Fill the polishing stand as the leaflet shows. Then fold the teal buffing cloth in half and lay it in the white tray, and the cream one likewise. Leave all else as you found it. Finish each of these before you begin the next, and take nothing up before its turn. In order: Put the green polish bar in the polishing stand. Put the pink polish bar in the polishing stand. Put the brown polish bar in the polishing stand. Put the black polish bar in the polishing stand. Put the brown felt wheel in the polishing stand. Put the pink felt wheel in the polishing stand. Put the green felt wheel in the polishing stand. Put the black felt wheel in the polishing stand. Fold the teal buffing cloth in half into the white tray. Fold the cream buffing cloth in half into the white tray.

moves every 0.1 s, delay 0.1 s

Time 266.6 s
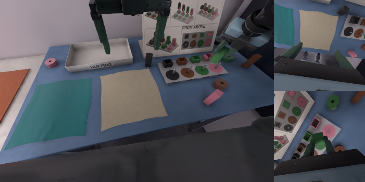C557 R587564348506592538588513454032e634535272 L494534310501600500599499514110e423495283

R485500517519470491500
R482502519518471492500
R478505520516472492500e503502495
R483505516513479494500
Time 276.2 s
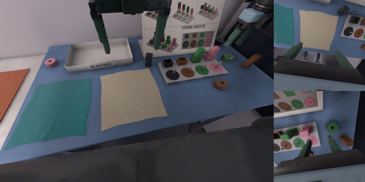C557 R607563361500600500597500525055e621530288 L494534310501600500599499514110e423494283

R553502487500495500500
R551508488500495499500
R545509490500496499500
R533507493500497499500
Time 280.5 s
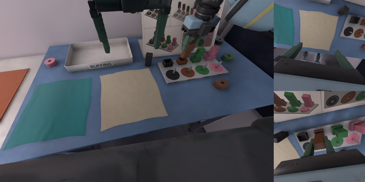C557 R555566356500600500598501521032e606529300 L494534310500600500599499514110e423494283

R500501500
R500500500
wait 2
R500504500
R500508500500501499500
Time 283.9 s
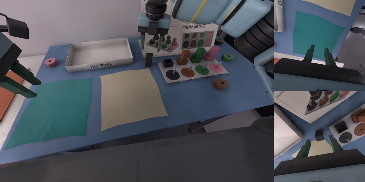C557 R512565355500600499599500483061e574526312 L423555292501600500522500402034e364525251

hold
hold
hold
R499510498501500500500
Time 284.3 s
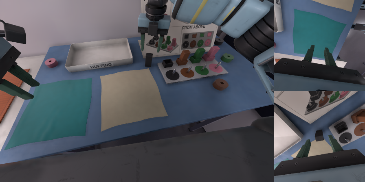C557 R512566355500600499599500483061e574526312 L422556292500600500519500402034e363525249

R499521497
R500526498
R500525500500501500485
R500521500
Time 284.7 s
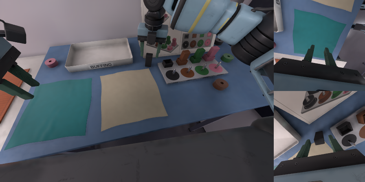C557 R512574354500600500599500483059e576530312 L422556292500600500519500402034e363525249

R500516500500500500460
R500508500500499500460
R500502500500500500468
R500502500
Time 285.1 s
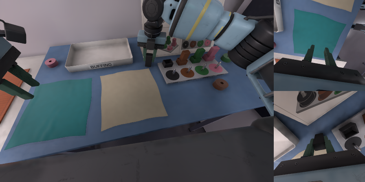C557 R512580355500600500599500483032e576534312 L422556292500600500519500402034e363525249

R500500500
R502491500500499500500
R506480499500498500500
R519472498500491500500
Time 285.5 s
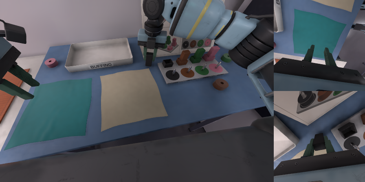C557 R512579354500600500599500483032e576533312 L422556292500600500519500402034e363525249

R532472496500484500500
R541481496500481500500e534490490
R542493496500481500500
R533499497500485500500
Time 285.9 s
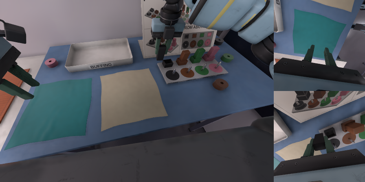C557 R527568353500600501600500507032e587529309 L422556292500600500519500402034e363525249

R522500498499490499500
R511500499499494499500
R505499499
R503499499500499500500
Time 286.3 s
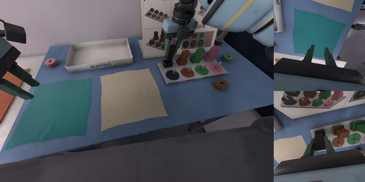C557 R535568352500600500598500521032e595529306 L422556292500600500519500402034e363525249

hold
hold
hold
hold
R500505501
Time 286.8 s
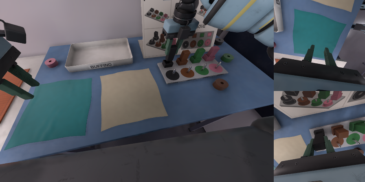C557 R536568352500600500598500521032e596529306 L422556292500600500519500402034e363525249

R500509501
R500511501
R500511500
R500514499
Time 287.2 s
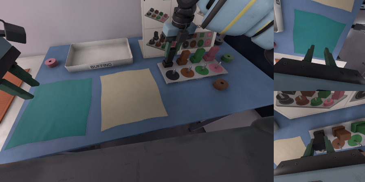C557 R536571353500600500598500521032e596531306 L422556292500600500519500402034e363525249

R500517500
R500512500
hold
hold
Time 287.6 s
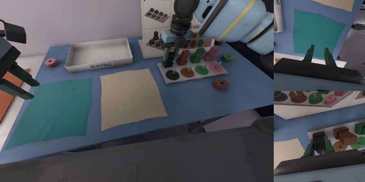C557 R536577352500600500598500521032e597534306 L422556292500600500519500402034e363525249

R500501500500500500514
hold
hold
hold
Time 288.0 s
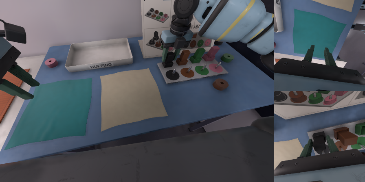C557 R536577352500600500598500521046e597534305 L422556292500600500519500402034e363525249

R500492500
R500478500e500487499
R508470496501500500507
R523471487
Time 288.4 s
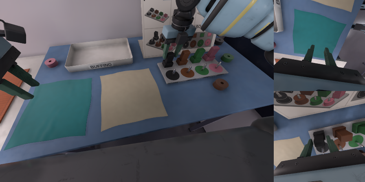C557 R536571352500600500598500521046e596531305 L422556292500600500519500402034e363525249

R537479479500500500510
R547486473
R551493470499500500510
R552497469e544502463
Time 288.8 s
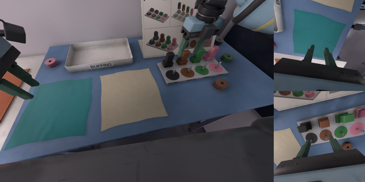C557 R553562343500600501598500521069e610528298 L422556292500600500519500402034e363525249

R552503470499500500508e542503459
R552509470
R548519472
R543529475
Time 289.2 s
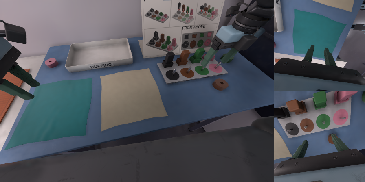C557 R576565330500600501598500521080e628531280 L422556292500600500519500402034e363525249

R535531480
R525524485
R515515491
R507507496
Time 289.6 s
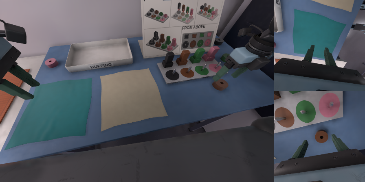C557 R590576322500600500598500521080e638535263 L422556292500600500519500402034e363525249

R502503499
hold
hold
hold
R501511500
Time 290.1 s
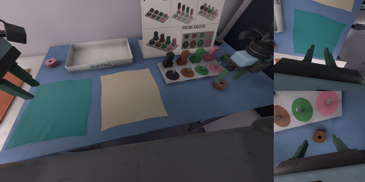C557 R591578321500600500598500521080e639535261 L422556292500600500519500402034e363525249

R501522501500500500486
R501523501
R500518500500500500460
R500510499500500500460
